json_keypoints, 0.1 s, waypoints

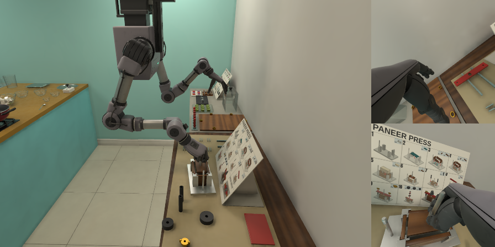R 338 -262 140, 14 30 -94, 92 -40 1, 9, tips 15 34 124, 21 57 126, 5 59 125, -12 42 56, -28 40 51. L 449 280 335, 0 0 -100, -100 0 0, 96, tips 15 12 123, 26 -105 124, 5 -106 125, -16 -106 122, -40 -102 103. Base. Camera 307 -1250 788, -5 91 -41, 100 5 0
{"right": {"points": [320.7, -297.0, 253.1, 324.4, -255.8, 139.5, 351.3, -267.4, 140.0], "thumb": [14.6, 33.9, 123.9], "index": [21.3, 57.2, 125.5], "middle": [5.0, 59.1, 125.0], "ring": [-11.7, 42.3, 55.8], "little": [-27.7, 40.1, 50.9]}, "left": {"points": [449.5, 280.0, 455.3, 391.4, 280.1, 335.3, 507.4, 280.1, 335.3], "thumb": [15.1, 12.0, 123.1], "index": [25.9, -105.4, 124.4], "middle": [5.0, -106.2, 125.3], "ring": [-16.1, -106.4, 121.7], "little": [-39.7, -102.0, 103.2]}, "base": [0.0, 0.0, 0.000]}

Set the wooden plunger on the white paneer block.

{"right": {"points": [321.0, -297.3, 246.4, 329.0, -257.9, 132.9, 347.4, -265.9, 133.2], "thumb": [17.6, 55.7, 116.0], "index": [20.3, 45.5, 120.9], "middle": [5.0, 50.5, 120.5], "ring": [-11.6, 42.2, 55.8], "little": [-27.5, 40.2, 50.8]}, "left": {"points": [449.4, 279.9, 454.9, 391.4, 279.9, 335.0, 507.4, 279.9, 334.9], "thumb": [15.0, 12.0, 123.1]}, "base": [0.3, 0.2, 0.000]}
